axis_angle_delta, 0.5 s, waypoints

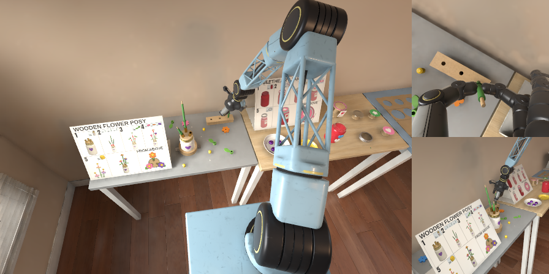R 812 -57 80, 33 11 -94, 47 -88 7, 4, tips 0 -17 157, 30 110 168, 0 11 159, -30 109 169. Base. Camera 12 193 980, 57 -8 -82, -13 -99 0

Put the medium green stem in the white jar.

position: -0.7 0.8 4.8; gripper: 0.0; thumb: 0.0 0.6 -0.3; index: 0.0 -1.0 0.5; middle: 0.0 -1.0 -0.6; ring: 0.0 -0.1 0.1
base: 0.1 0.0 0.0
